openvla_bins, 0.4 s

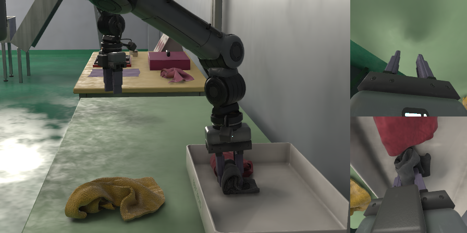R 123 141 1230, 8 97 25, 99 -9 5, 28. L -203 -91 1802, 0 97 24, 60 19 -77, 44. Base. Camera 1260, 0 -97 -24

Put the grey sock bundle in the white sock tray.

128 128 128 129 128 127 87 128 128 128 128 128 128 120 128 128 128
